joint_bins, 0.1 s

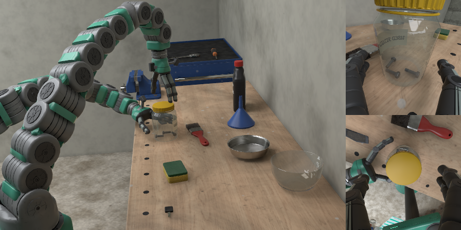R joints 12 15 -7 8 10 34 113, 718 -208 1063, 0 -1 -100, -37 -93 0, 126, tips 0 -74 145, 12 70 147, -12 72 146. L joints -36 24 22 9 61 32 -26, 722 -180 926, -15 -96 -22, -99 15 0, 126, tips 0 74 145, 12 -73 147, -12 -73 146. Camera -549 -1213 1570, 75 57 -35, 58 -81 -7

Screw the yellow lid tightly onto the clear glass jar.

128 129 128 126 127 131 129 255 128 128 128 128 128 128 128 128 128 131 127 129 127 125 130 130 255 128 128 128 128 128 128 128 128 128
